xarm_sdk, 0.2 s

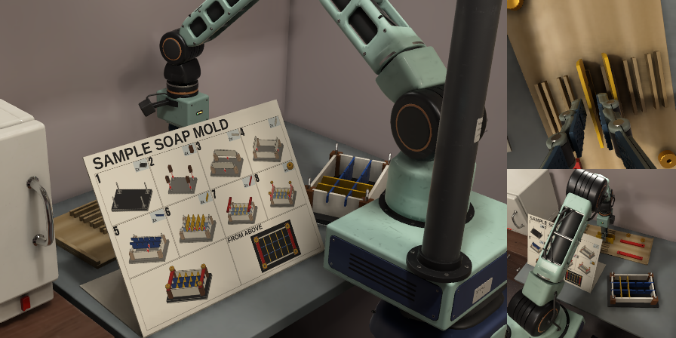R 601 15 58, -1 0 -100, 100 6 -1, 18. Base. Camera -543 996 796, 62 -65 -43, -71 -70 3
arm.set_servo_cartesian([600.7, 15.4, 58.4, -179.7, -0.1, 93.5])
arm.set_gripper_position(111)
base.move(0.0, 0.0, 0.0)

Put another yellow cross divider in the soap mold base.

arm.set_servo_cartesian([601.0, 15.8, 51.0, -179.9, -0.1, 93.5])
base.move(0.1, -0.1, 0.0)
